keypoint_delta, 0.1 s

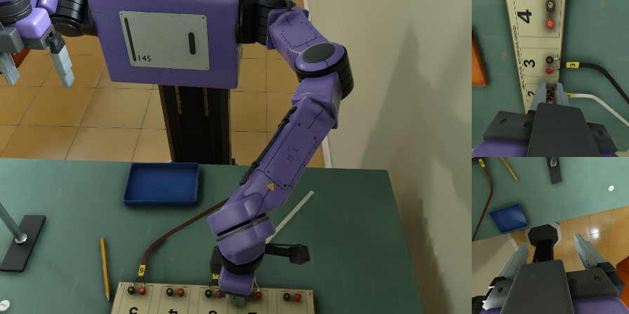R -357 452 611, 0 100 0, -99 0 10, 94. L 3 686 312, 0 100 0, 21 0 98, 19. Base. Camera 722, -1 74 67, 100 1 0

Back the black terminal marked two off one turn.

R500500500 L505499508522501484478500511 B500500500
